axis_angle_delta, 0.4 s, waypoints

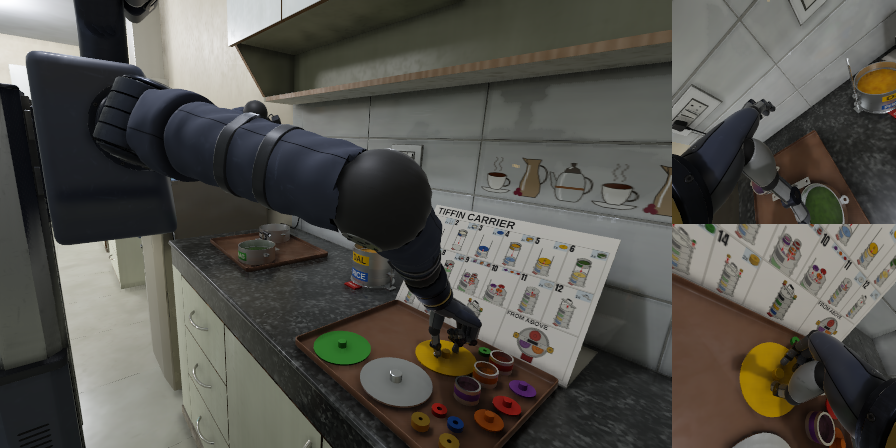R 547 -410 26, -1 0 -100, 96 -27 -1, 17, tips 16 24 125, 15 69 126, 6 43 74, -10 40 66, -21 39 59. L 567 252 317, 4 0 -100, -100 3 -4, 96, tips 15 36 106, 21 -130 107, 4 -131 108, -12 -131 104, -31 -125 83. Base. Camera -26 -742 426, 61 76 -23, 78 -62 4

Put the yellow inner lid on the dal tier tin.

right position: 0.0 0.0 -0.1; rotation: -0.32 -0.93 -0.20 0.1; gripper: 1.2; thumb: -0.1 0.5 0.0; index: 0.0 -0.6 0.0; middle: 0.0 0.0 0.0; ring: 0.0 0.0 0.0; little: 0.0 0.0 0.0
left position: 0.0 0.0 0.0; thumb: 0.0 0.0 0.0; index: 0.0 0.0 0.0; middle: 0.0 0.0 0.0; ring: 0.0 0.0 0.0
base: 0.0 0.0 0.0
